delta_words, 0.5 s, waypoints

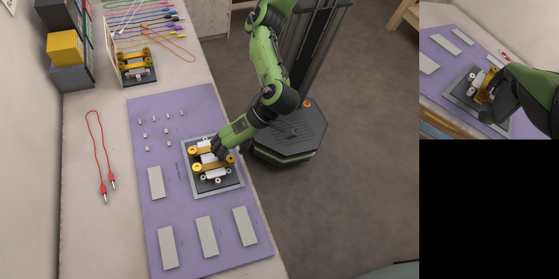R 67 654 340, -3 100 0, -95 -3 -31, 46, tips 15 16 124, 21 78 125, 4 76 125, -13 77 121. Base. Camera 728, 0 86 51, 100 -1 0

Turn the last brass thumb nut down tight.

R left 5 down 1 near 9 tipright 1 open 1t500500500i500499501m500500500r500500500 B500500500
